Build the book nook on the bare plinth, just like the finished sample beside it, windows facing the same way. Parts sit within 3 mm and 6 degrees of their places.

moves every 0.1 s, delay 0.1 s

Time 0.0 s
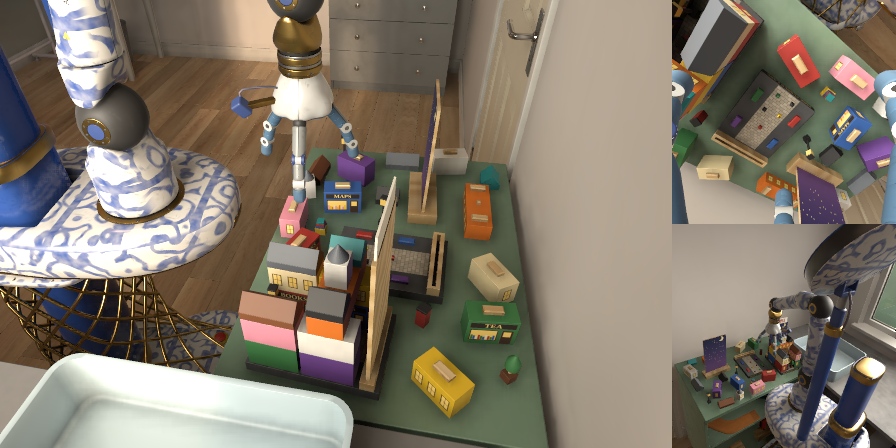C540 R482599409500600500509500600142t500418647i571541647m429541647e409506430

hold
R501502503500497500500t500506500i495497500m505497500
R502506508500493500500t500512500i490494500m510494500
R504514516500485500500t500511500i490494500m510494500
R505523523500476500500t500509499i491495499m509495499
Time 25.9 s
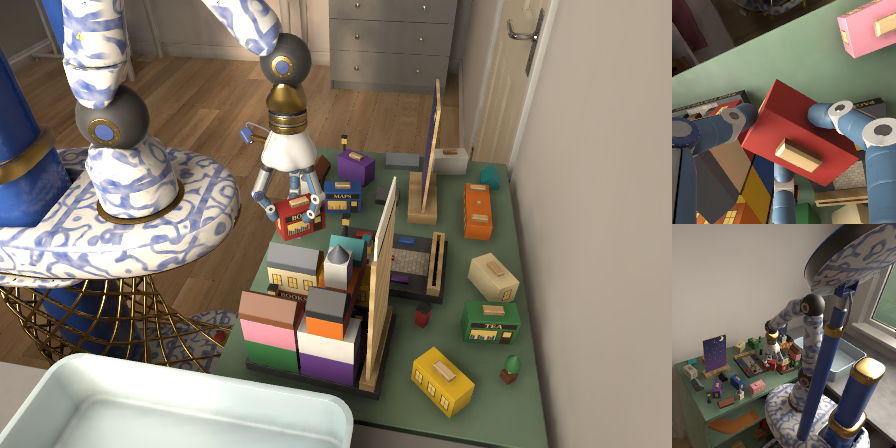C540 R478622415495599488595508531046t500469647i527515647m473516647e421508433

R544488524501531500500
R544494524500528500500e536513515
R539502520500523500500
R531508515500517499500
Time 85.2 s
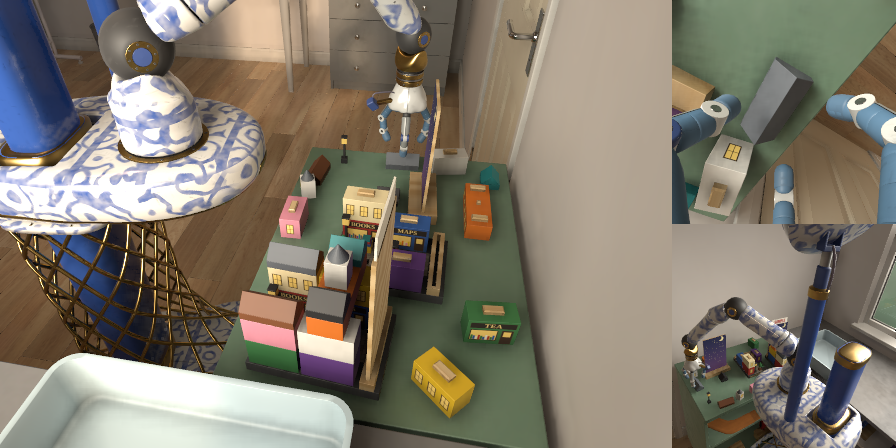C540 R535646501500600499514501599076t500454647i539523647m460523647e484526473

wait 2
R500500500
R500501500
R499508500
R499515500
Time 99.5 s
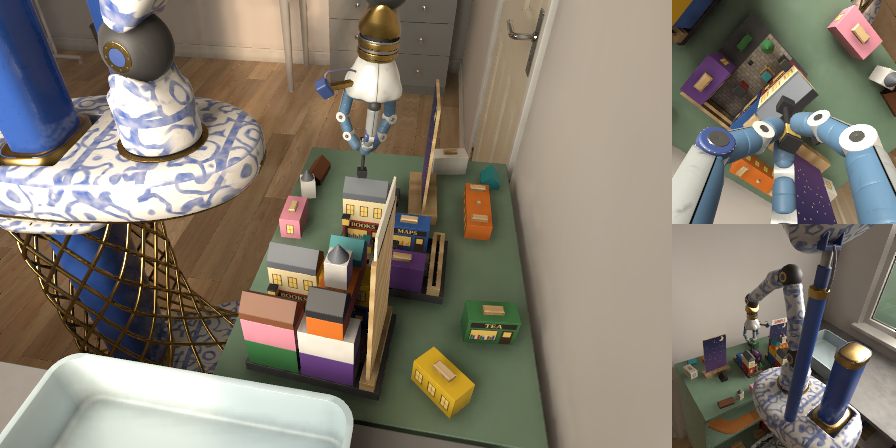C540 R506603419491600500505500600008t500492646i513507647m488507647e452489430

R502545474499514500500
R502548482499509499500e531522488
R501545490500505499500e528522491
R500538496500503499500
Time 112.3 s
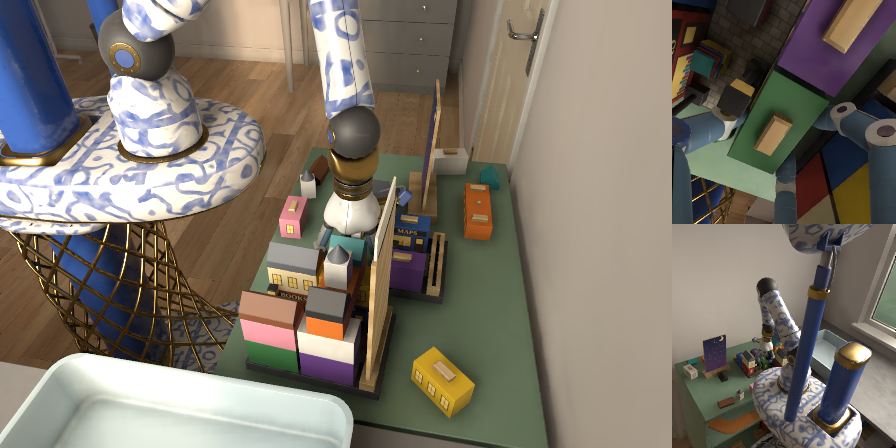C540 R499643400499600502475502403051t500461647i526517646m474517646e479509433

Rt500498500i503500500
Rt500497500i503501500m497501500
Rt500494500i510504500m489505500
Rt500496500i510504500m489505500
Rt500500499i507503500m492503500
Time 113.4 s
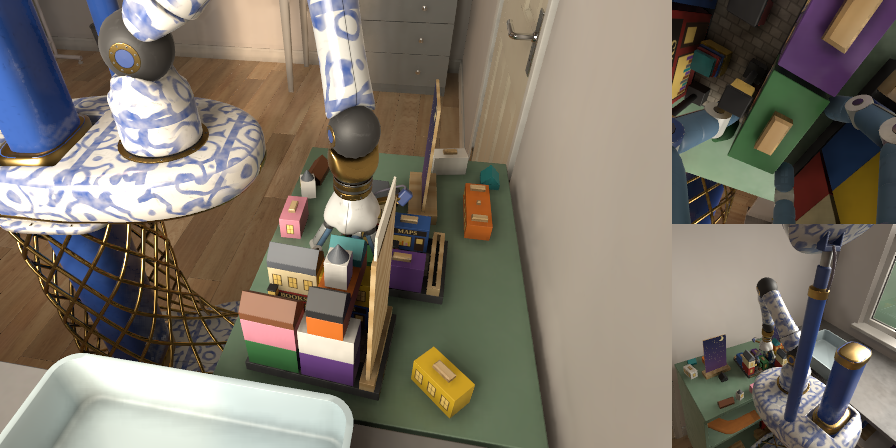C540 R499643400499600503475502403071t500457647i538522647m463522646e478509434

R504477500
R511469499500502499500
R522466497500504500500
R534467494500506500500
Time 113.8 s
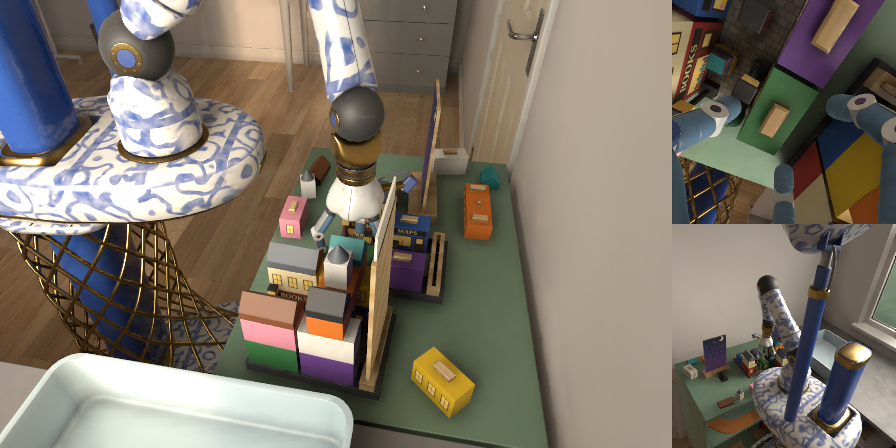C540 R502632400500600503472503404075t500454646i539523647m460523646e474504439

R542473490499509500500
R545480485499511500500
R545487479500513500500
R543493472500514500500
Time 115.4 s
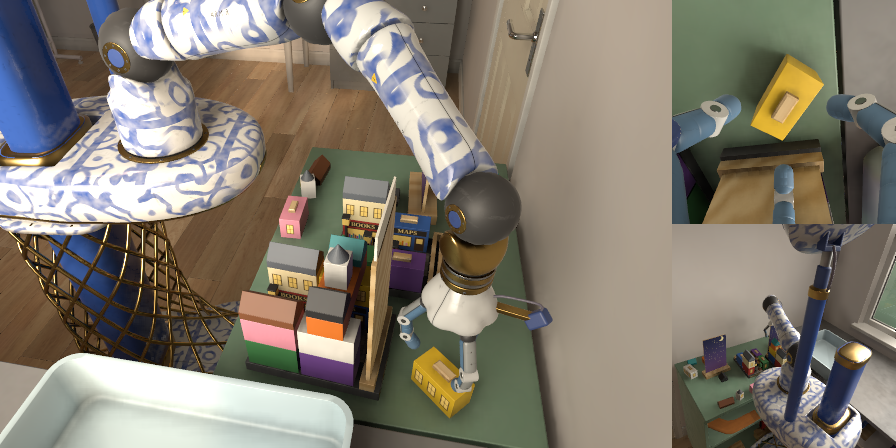C540 R529639344500600500419500441075t500454646i539523647m460523646e489543407

R498506498
R500502500
hold
hold
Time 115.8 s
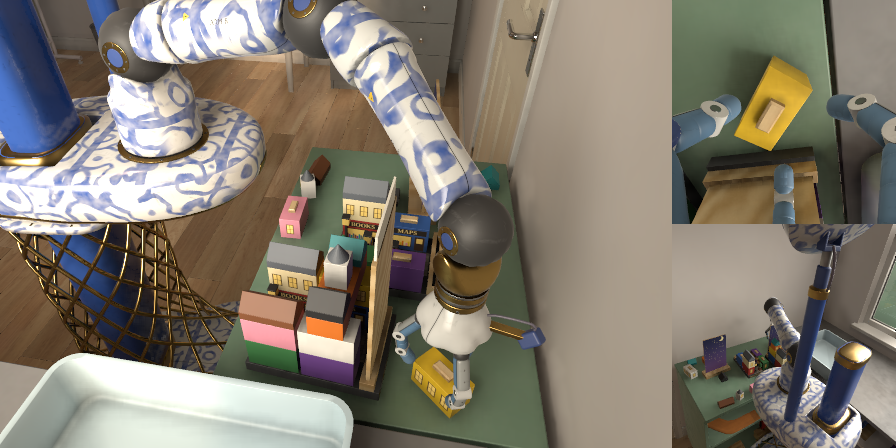C540 R528641343500600501419500442075t500454646i539523647m460523646e489544406

R501506500
R501513501499499500500
R501517501
R500518501
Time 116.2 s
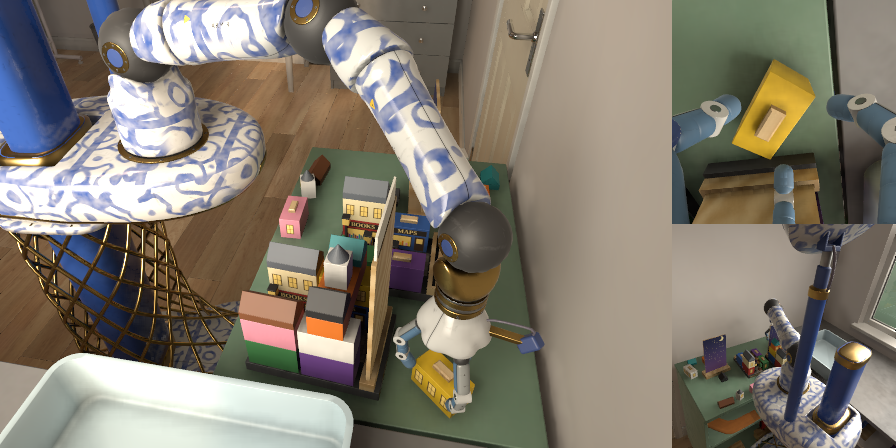C540 R529646344500600500419500441075t500454646i539523647m460523646e490547406

R500514500
R500508499
hold
R500501500
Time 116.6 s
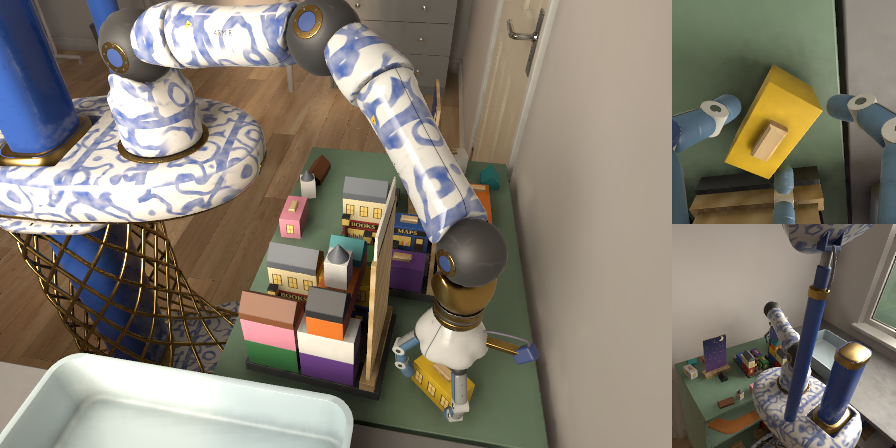C540 R529649343500600500419500441075t500454646i539523647m460523646e490550405

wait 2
Rt500510500i491495500m509495500
Rm509495501
Ri491495500m509495500
Rt500503500i494497500m506497500
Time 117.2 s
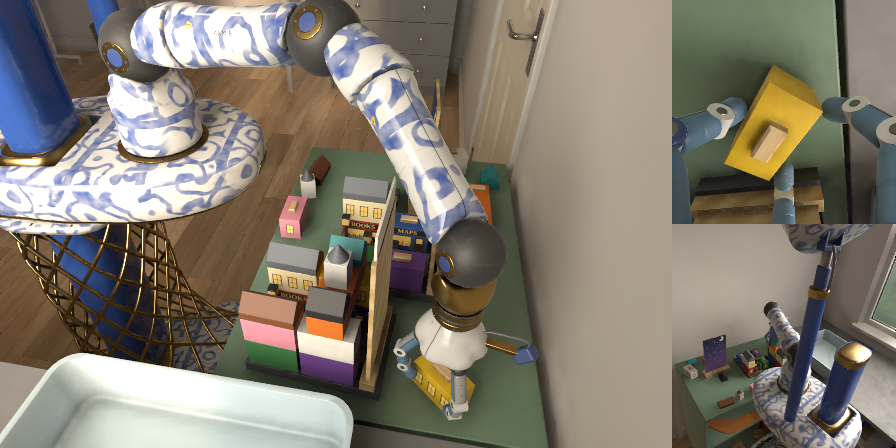C540 R529650344500600500419500441060t500462647i533519647m467519647e490550405

Rt500504500i494496500m507496500
Rt500506500i492494499m508494499
Rt500507499i492493498m509493499
Rt500508498i493492497m508492498
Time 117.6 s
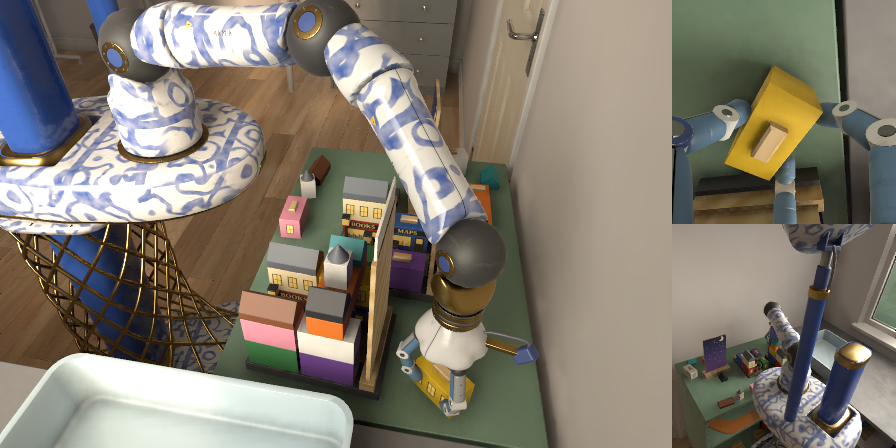C540 R529649344500600500419500441051t500463647i527517647m473517647e490550405

Rt500510497i495492497m505492497
Rt500511496i498492497m501493497
hold
hold
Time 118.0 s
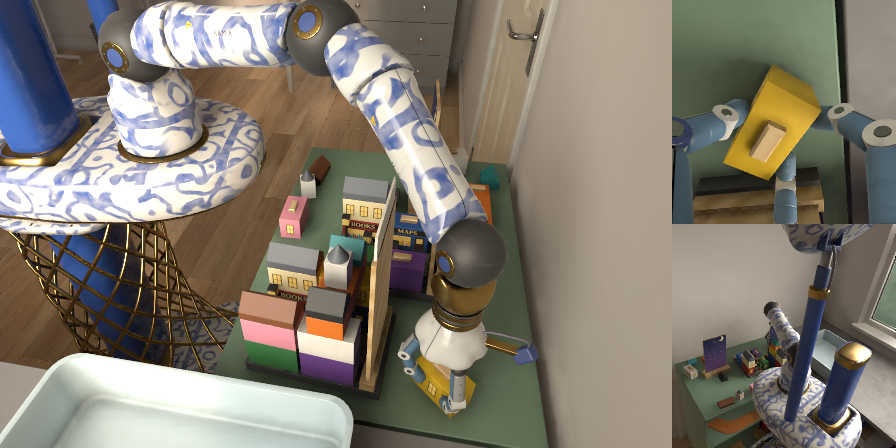C540 R529650344500600500419500441048t500462647i525515646m475516646e490550405

R500493500
R502486503500499500500
R505476511500497500500
R508467521500495500500e503476521
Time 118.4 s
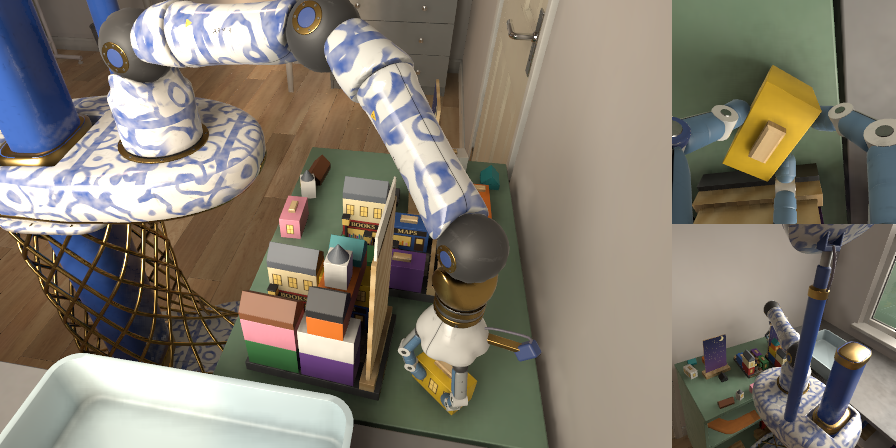C540 R529646344500600500420500440048t500462646i525515645m475516646e490546408

R509463531500492500500e503471529
R510464539500490501500
R509466543500489501500
R508469546501488500500
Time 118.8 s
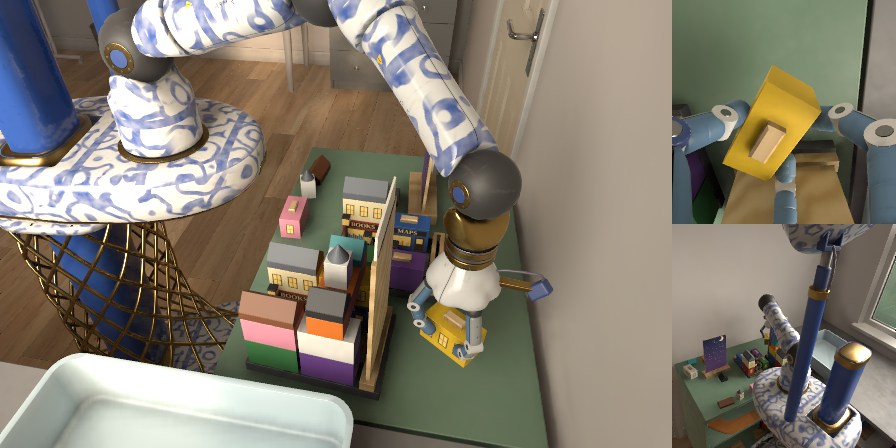C540 R534629361500600499429499430048t500462646i525515645m475516646e491532421

R505471547501488500500
R503472548500488501500
R500473549500487501500
R498474550501487501500
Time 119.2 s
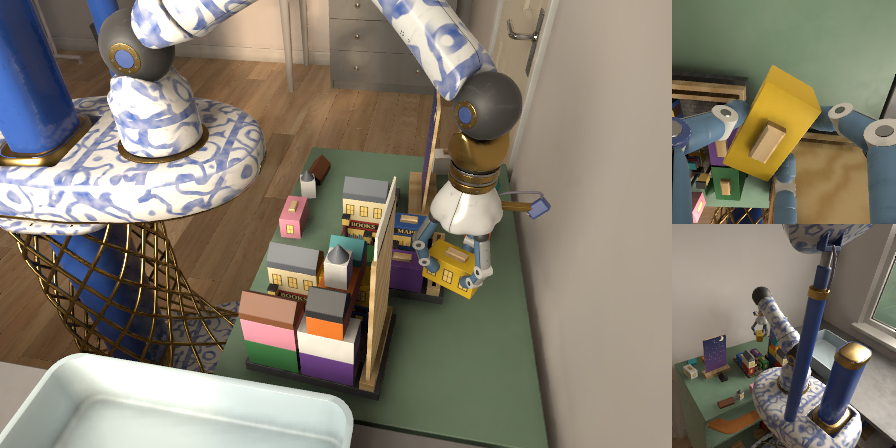C540 R536617381500600499443499418048t500462646i525515645m475516646e486519436

R495476550501487501500
R493478551500486501500
R489481551500486500500e478476531
R486484550501487500500
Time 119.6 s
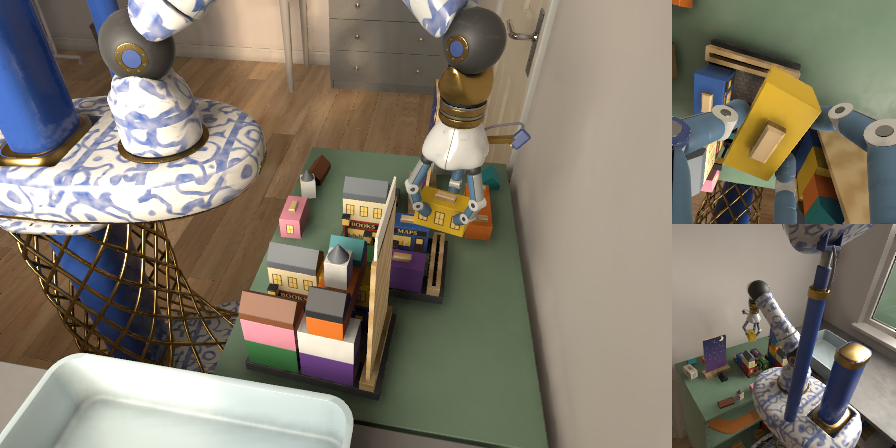C540 R533608403501600499461499408048t500462646i525515645m475516645e477507449

R486489544501489501500
R486495537500490501500
R490502524500493501500
R494506512
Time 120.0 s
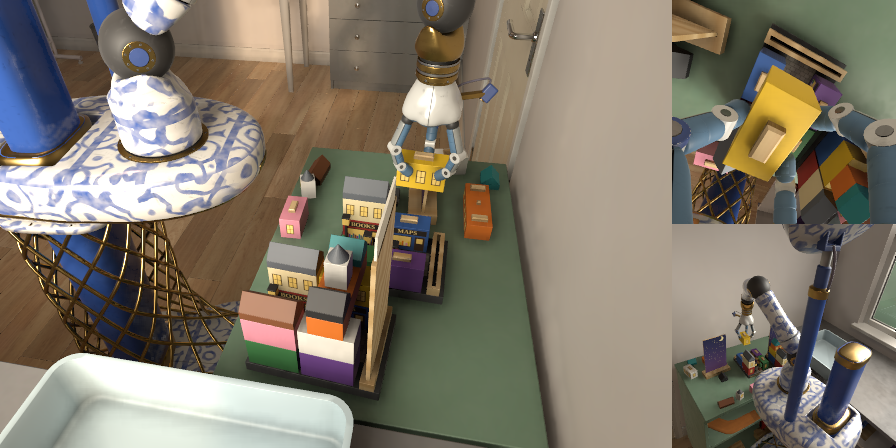C540 R529605418501600499474499404048t500462646i525515645m475516645e469501457

R498505504
hold
hold
hold
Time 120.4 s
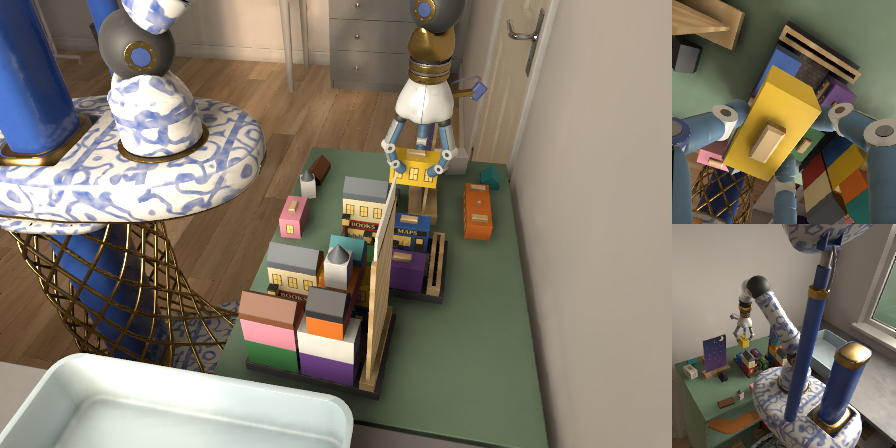C540 R528607420500600499475499403048t500462646i525515645m475516645e469501457

R500507499501500500500
R500514499502499499500
R500519499
R499522500
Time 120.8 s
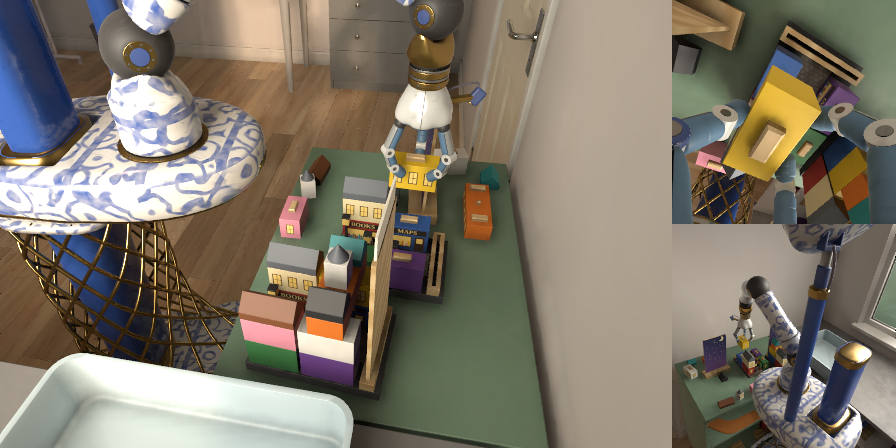C540 R528612419501600501476501403048t500462646i525515645m475516645e472503456

R499524500
R500525500
R500527499
R500527500
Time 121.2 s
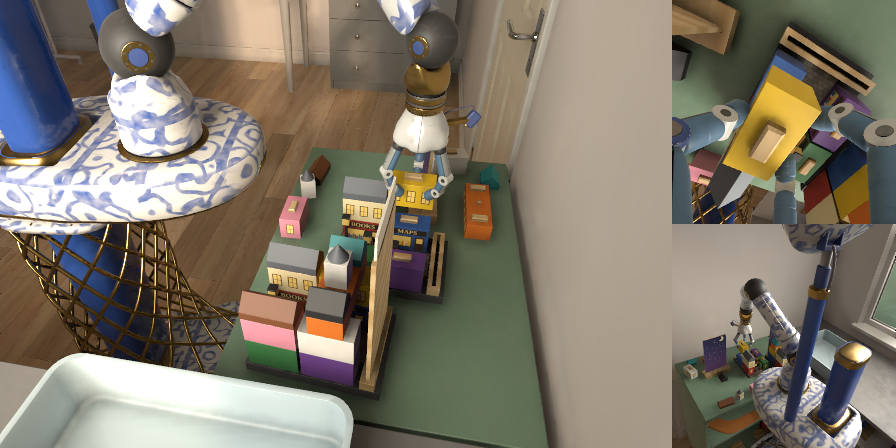C540 R528623419500600501476501403048t500462646i525515645m475516645e477508455

R500520500
R500512500
R500506500
R500505500
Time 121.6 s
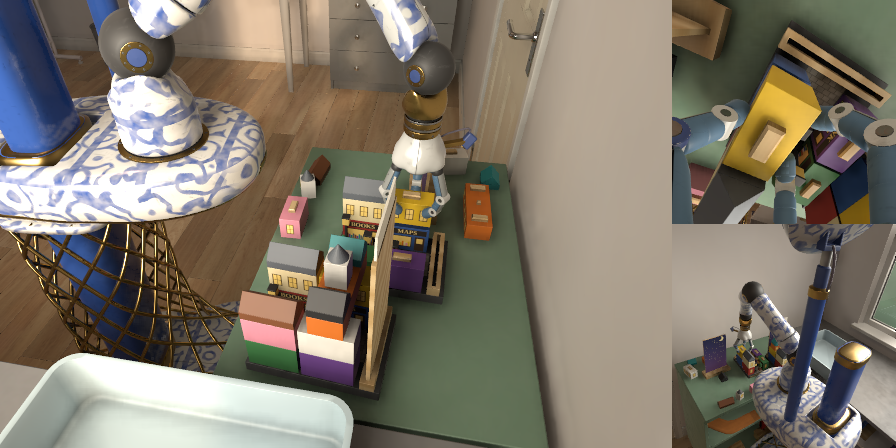C540 R528630419501600501476501403048t500462646i525515645m475516645e480511454

R500503500
hold
hold
Rt500502500i502501501m497500501
Rt500501500i501500500m499500500
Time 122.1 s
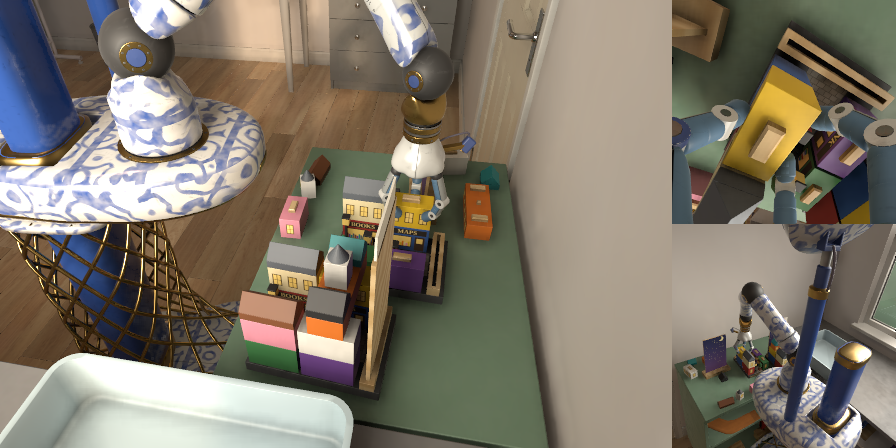C540 R528631419501600501476501403048t500462646i525515645m475516646e480512454

Rt500499500
R500500500i501499500m500500499
Rt500499500i502500500m499500500
Rt500498500i503501500m498501500
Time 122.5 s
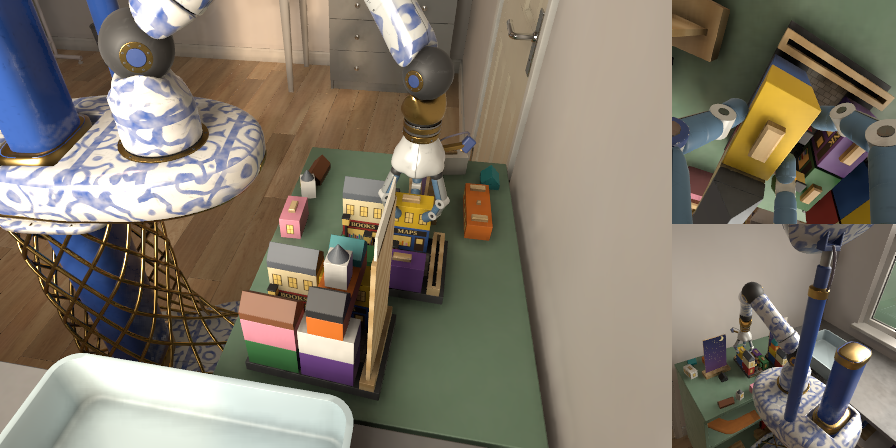C540 R528631419501600501476501403051t500460647i526516646m474517645e480512454

Rt500495499i508504500m492504500
Rt500490500i512506501m487506501
Rt500494500i511505501m488505501
Rt500498500
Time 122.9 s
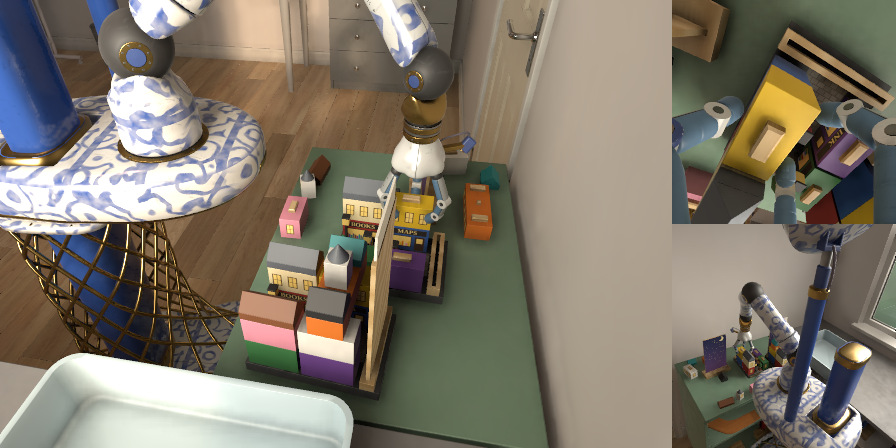C540 R528631419501600501476501403073t500452647i536521646m463522646e480512454

Rt500502500i504502500
hold
hold
hold
R500494500t500505500i496498500m504498500
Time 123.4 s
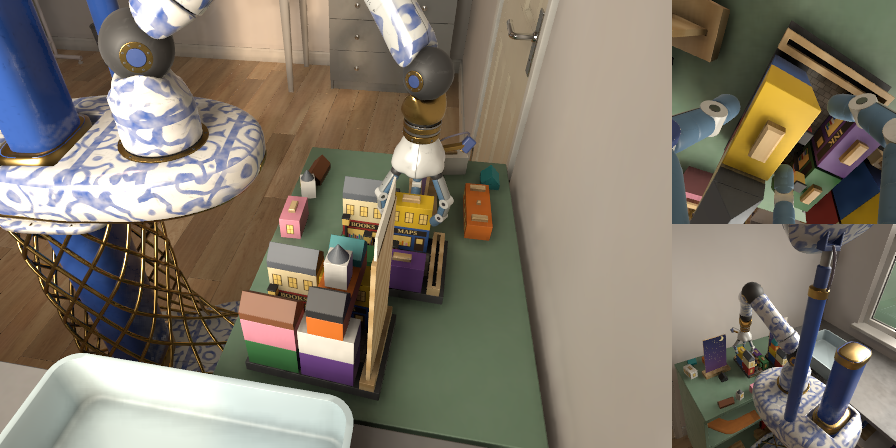C540 R528631419501600501476501403076t500454647i540523646m460523647e480512454

R500486500
R501475502500498500500t500505500i496498500m504498500
R503465507500495500500t500501500i499499500m501500500
R505458516500489500500t500506499i492495499m508495499
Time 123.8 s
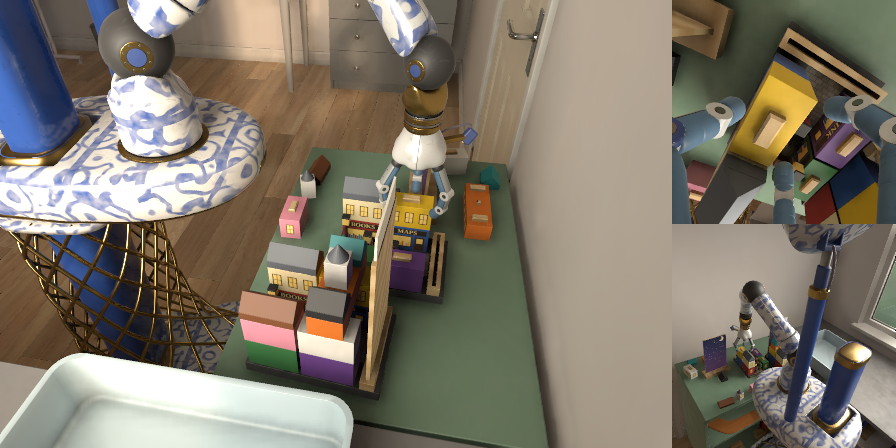C540 R528623420501600501478501403068t500459647i537521647m464521647e475507455

R508456526500482501500t500502500i498499500m502499500
R511458533499477501500t500506499i493496499m507496499
R514461537499474500500t500499500i501501500m498501500
R515465541500472500500
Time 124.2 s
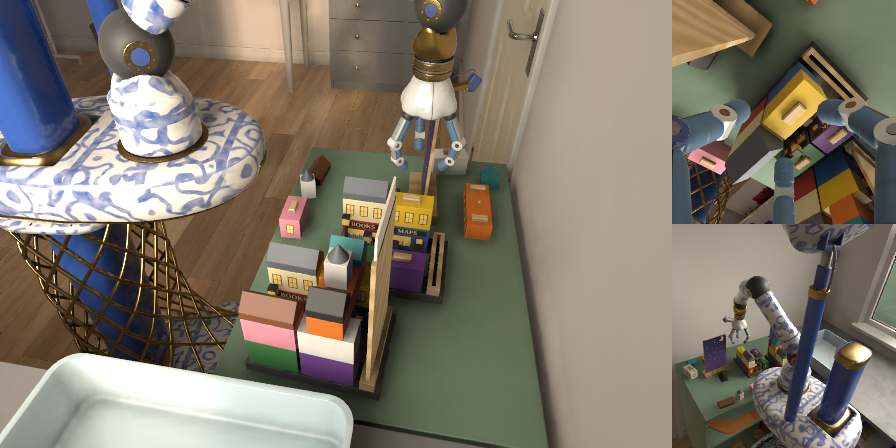C540 R532605431500600500505500400057t500463646i531518646m469518646e467500459

R516467543500470501500
R517471545500468501500e497501510
R518475547500467500500e500504511
R518481549501466500500e505507510
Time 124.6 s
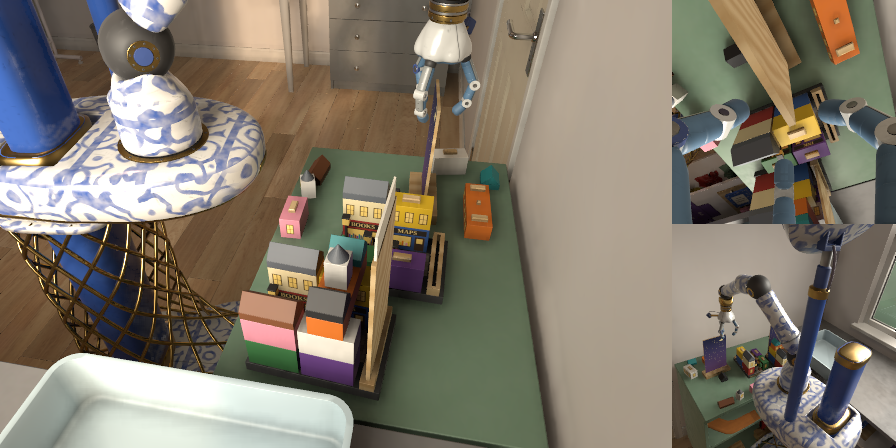C540 R541590453500600500554500416062t500461646i533520646m466520646e465499463

R520487549501465500500
R521496550500464500500
R520504551500464500500
R519517547501466499500
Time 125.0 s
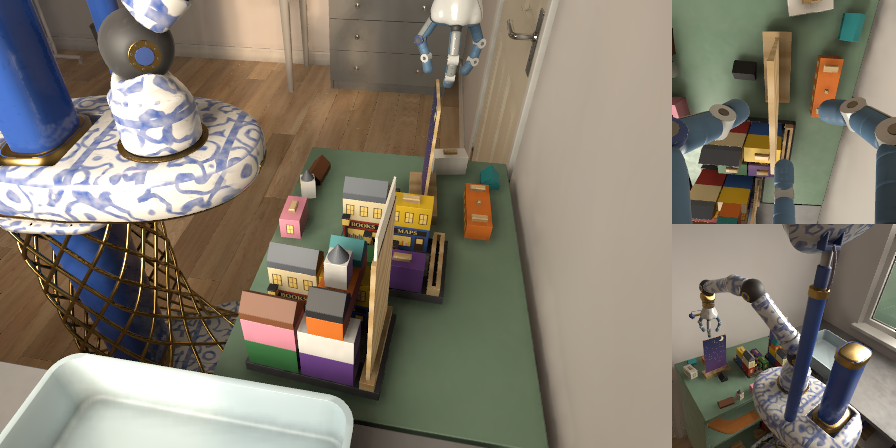C540 R548587471499600499586500449062t500461646i533520646m466520646e471506468

R518528541501470499500
R515539533501476499500
R511547526501481499500
R508552518501487499500
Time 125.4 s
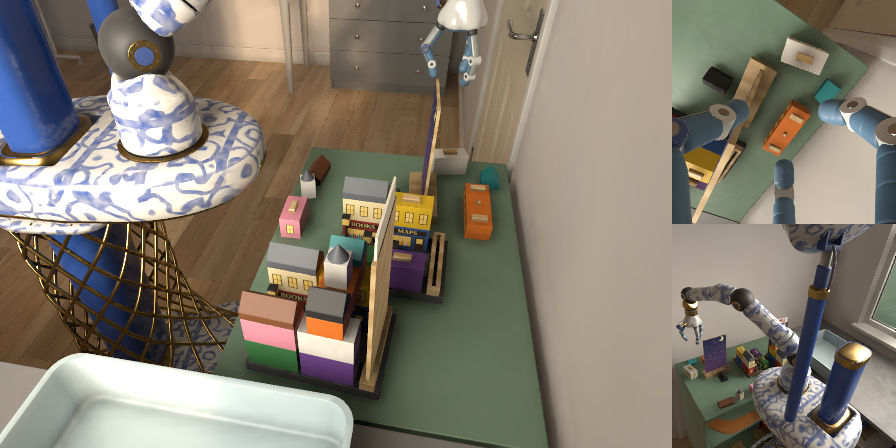C540 R556603489500600499600500492062t500461646i533520646m466520646e479519473

R506555511501492500500
R503556505500496500500
R501555502500498499500
R500549501
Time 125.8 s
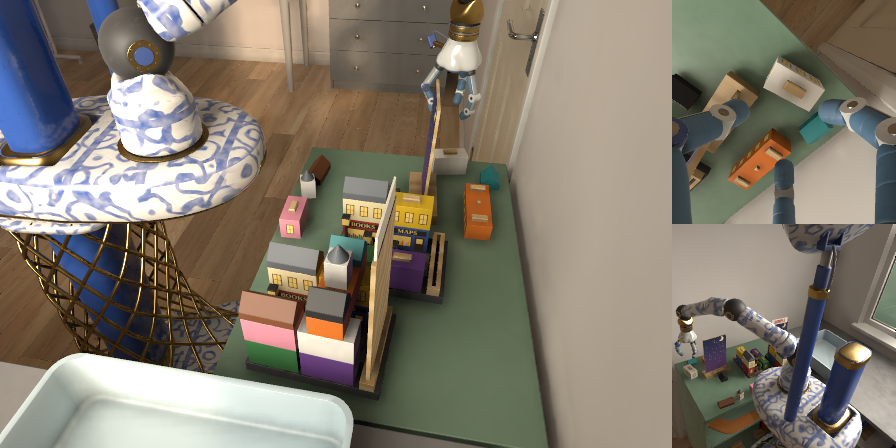C540 R558624492499600499600501500062t500461646i533520646m466520646e485531476

R500541500
R500529499
R500518499
R500508499
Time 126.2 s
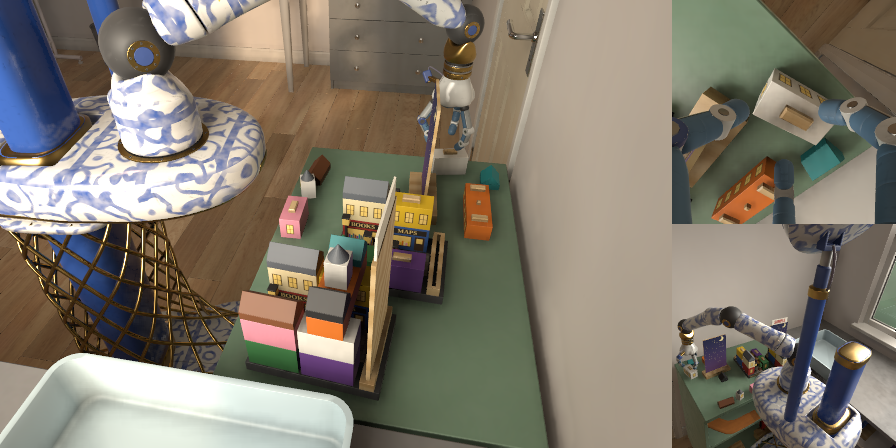C540 R558640493500600499600500501062t500461646i533520646m466520646e488539476

hold
hold
hold
hold
R500506501500501500500
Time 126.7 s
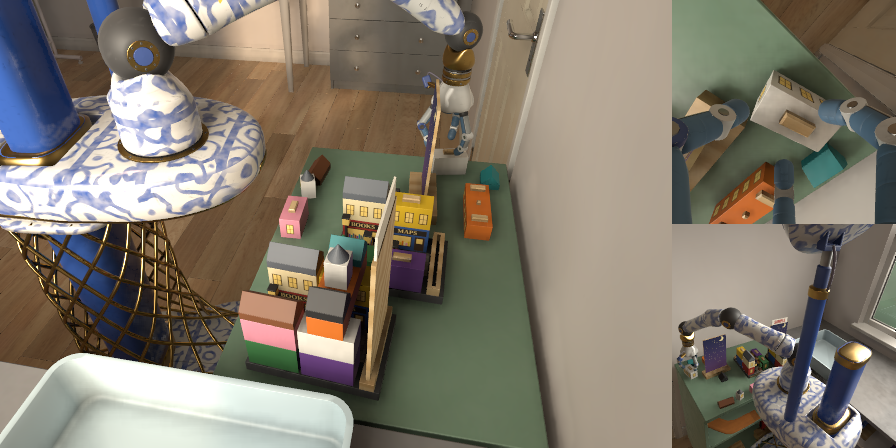C540 R558640492500600499600500500062t500461646i533520646m466520646e488539476

R500513501
R500518500
R500518500
R500513500
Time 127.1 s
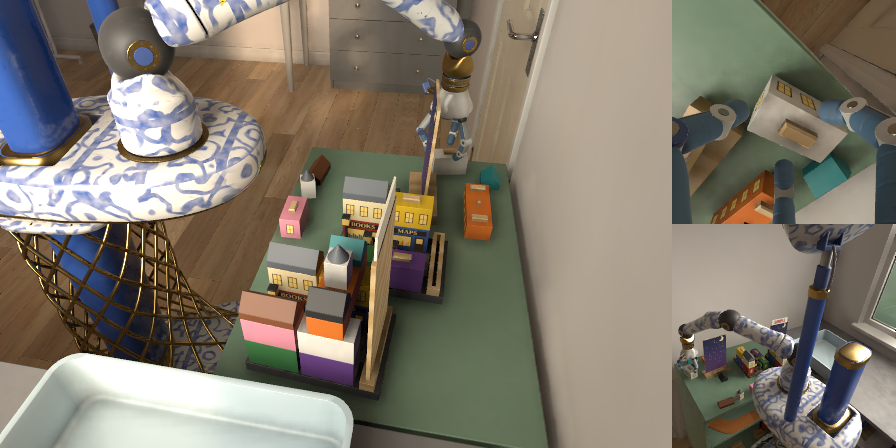C540 R558646493500600499600500500062t500461646i533520646m466520646e489544477

R499508500
R499503500
R500501500
hold
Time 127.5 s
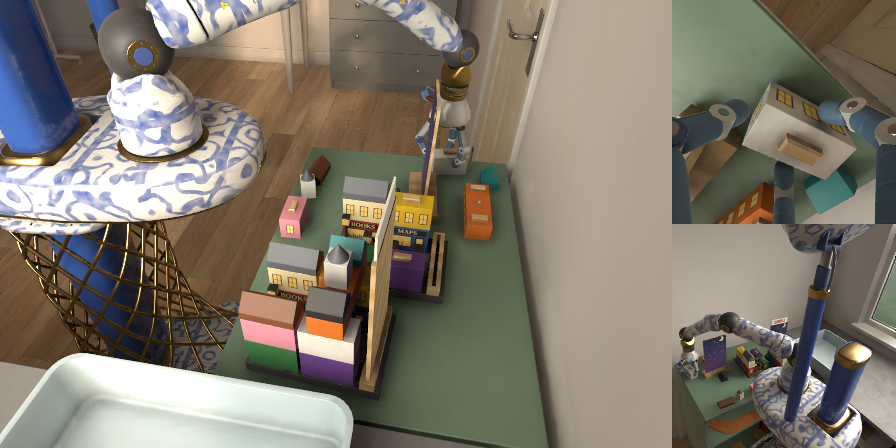C540 R558649493500600499600500500062t500461646i533520646m466520646e490545477

hold
Rt500507500i493495500m508495500
hold
hold
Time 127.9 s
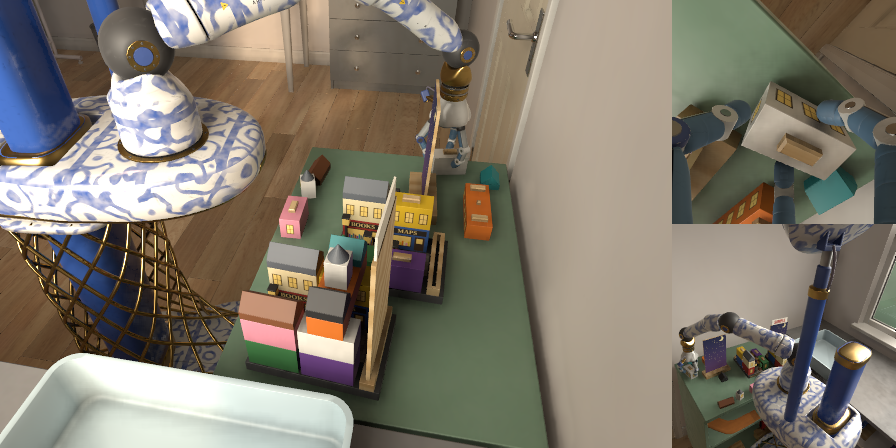C540 R558649493500600499600500500050t500467646i528516646m472516646e490545477

hold
Rt500502501i496499501m503498501
Rt500503501i495499501m505498500
Rt500504501i493498501m506498500
Rt500505500i492498499m507498499
Rt500505498i492498497m508498497
Rt500505497i494499497
hold
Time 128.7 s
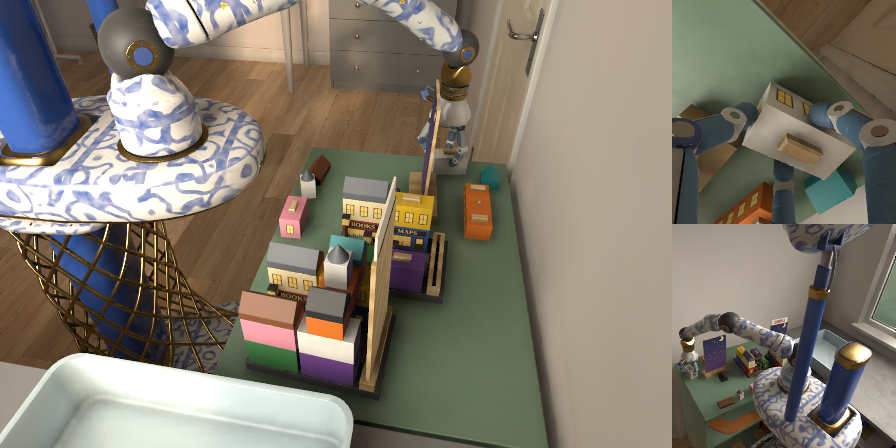C540 R558649493500600499600500500047t500469647i527516648m473516647e490545477

hold
R500494499
R502486497e497493502
R509477489500501500500
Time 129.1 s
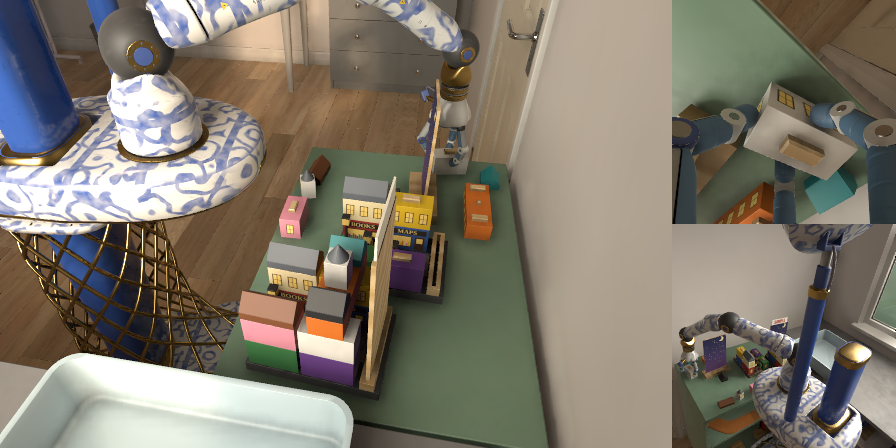C540 R558647492500600500600500499047t500469646i527516647m473516647e489543477

R515472479
R521472467500501500500
R523474459500502500500
R522478455500503500500
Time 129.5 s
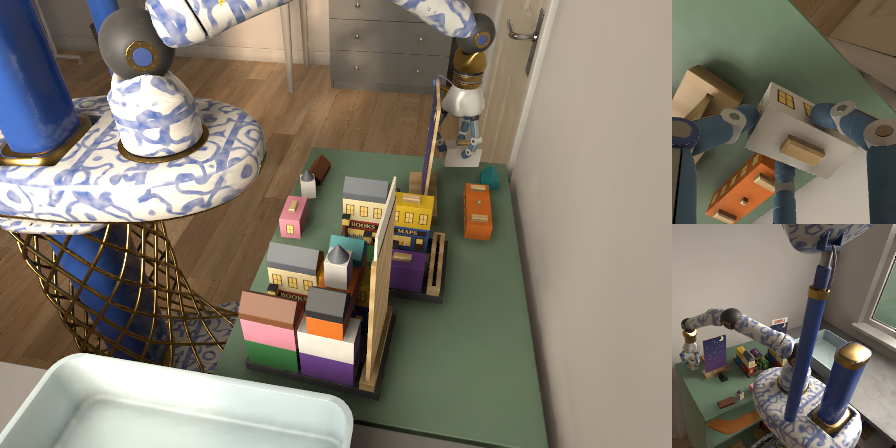C540 R565637482500600499600500498047t500469646i527516647m473516647e492541469

R520481453500503500500
R517482451500503500500
R514484449499503500500
R509485448499503500500
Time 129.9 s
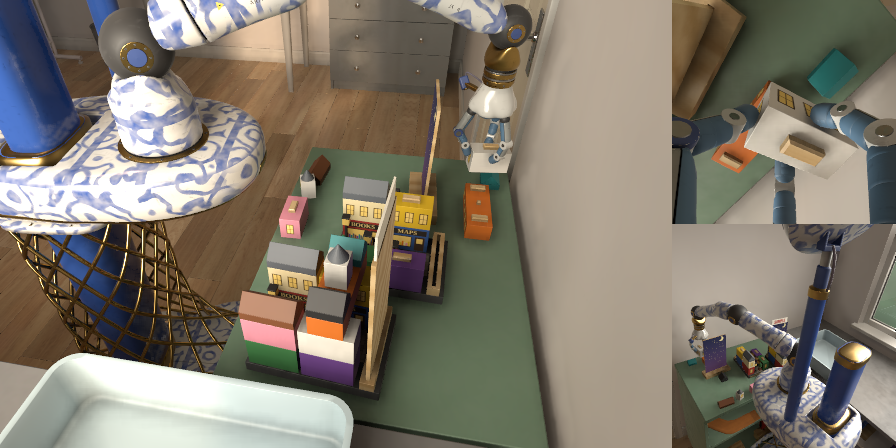C540 R573628458500600499600500493047t500469646i527516647m473516647e495541457

R504486448500503500500
R497486447500503499500
R491488447500503499500
R484489450500504500500
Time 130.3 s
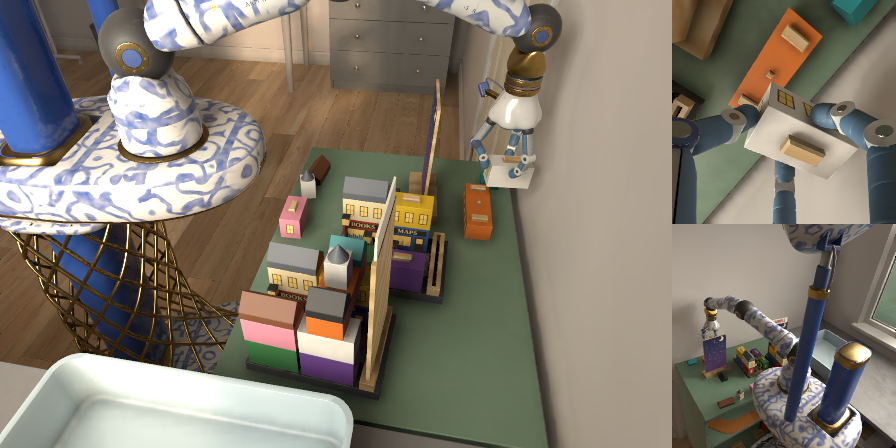C540 R572622436501600500599499488047t500469646i527516647m473516647e494535447

R478491452499504500500
R471492455499504500500
R465493458500504500500
R460495463500503501500
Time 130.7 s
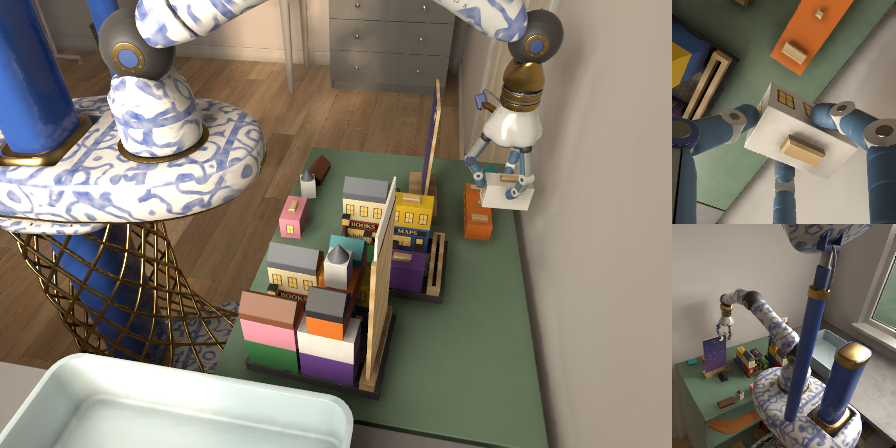C540 R562619419501600499599499483047t500469646i527516647m473516647e488522439

R457497467500503501500e482472492
R454499471499503501500
R451500475499503501500
R449503479500503501500
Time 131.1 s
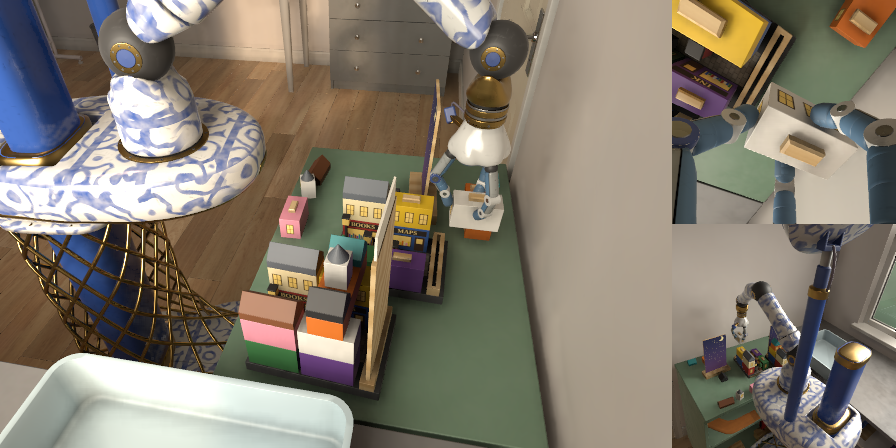C540 R540619404501600499598499478047t500469646i527517647m473516647e480510436

R450505482500503500500
R455508487
R463509491500501501500
R476510495
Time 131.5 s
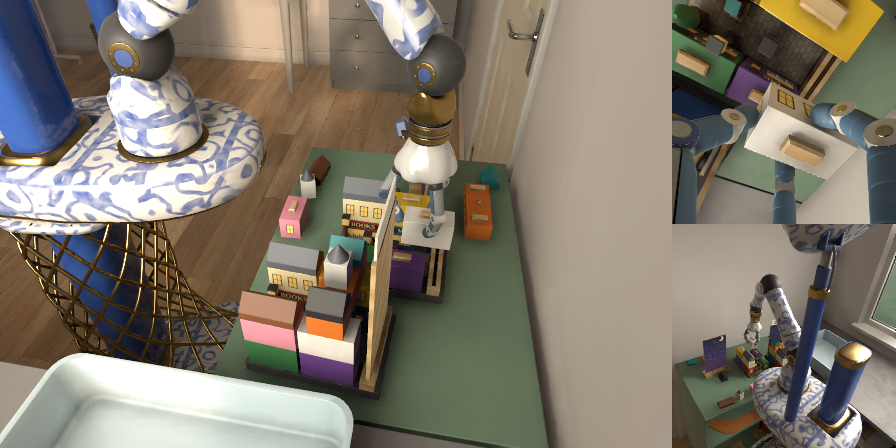C540 R521622398501600499597499476047t500469646i527517647m473516647e472503432

R487509498500501501500
hold
R499501500
R500500500
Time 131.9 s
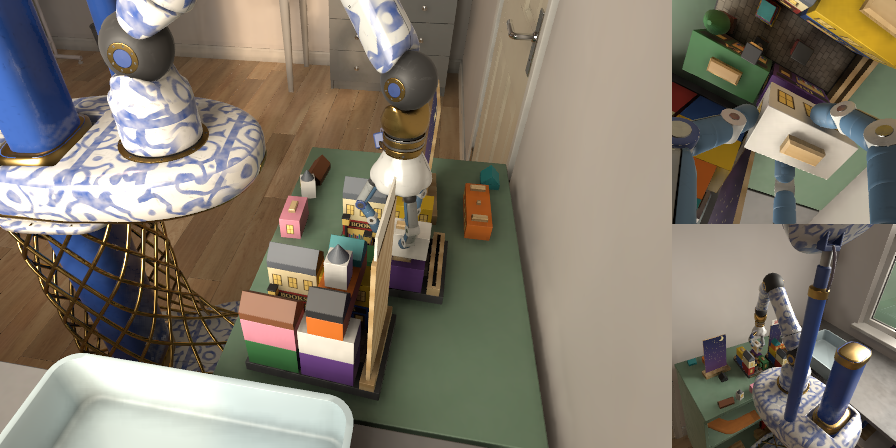C540 R517625398500600499597500475047t500469646i527517647m473516647e472503431

hold
R500500500
R500505500499500499500
R499510501498500497500
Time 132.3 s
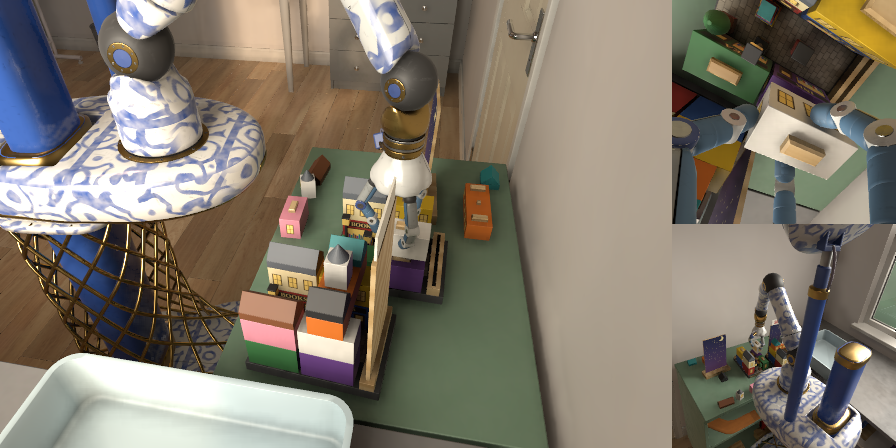C540 R517625398500600499597500475047t500469646i527517647m473516647e472503431

R499510501
R499508500
R500507499
R500506500
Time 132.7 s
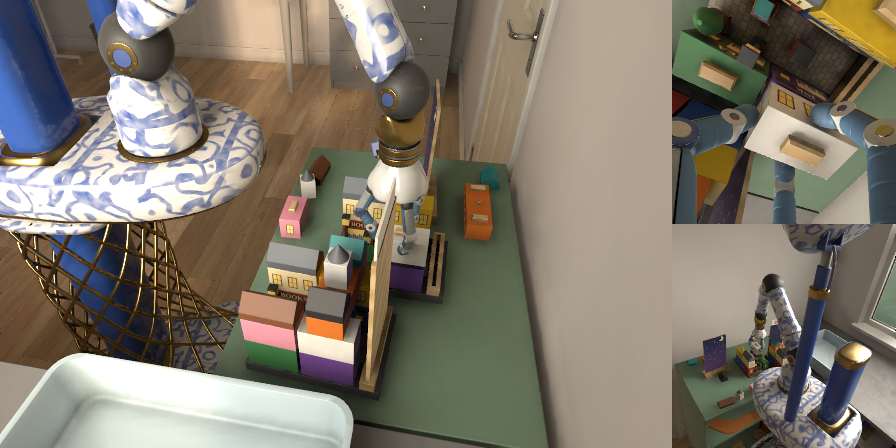C540 R517630398503600498597497475047t500469646i527517647m473516647e474504431

R500503500
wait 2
Rt500499501i499499500m500499500
Rt500501500i499500500m500500501
Rt500499500i501501500m499501500
Rt500499500i501501500
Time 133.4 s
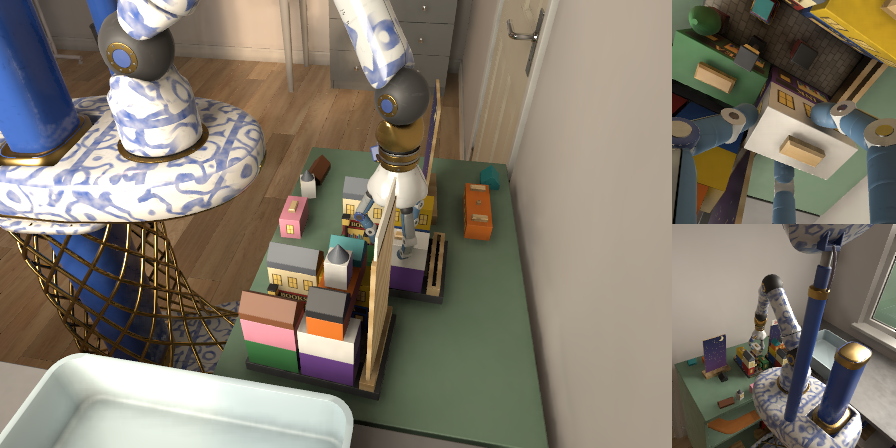C540 R517631398503600498597497475052t500467646i530518647m471517647e474505430

Rt500498500i502501500m499501500
Rt500497500i503502500m498502500
hold
Rm498501500
R500500500t500499500i501500499m498500499
Rt500499500i500500499m499500499
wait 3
R500494501t500494500i505502500m495503500
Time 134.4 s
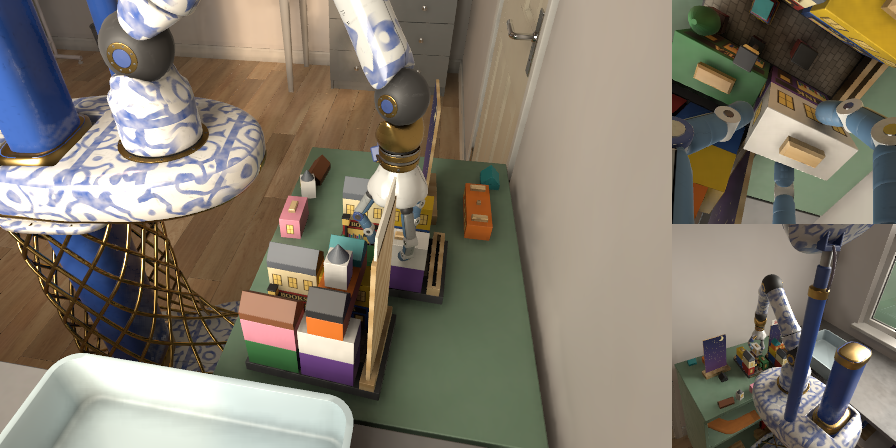C540 R517631398503600498597497475056t500464646i531518647m469518646e474505430

R502488501t500488500i510505500m490505500
R508482502t500486500i512507500m488507500
R517479503
R531482508500499500500
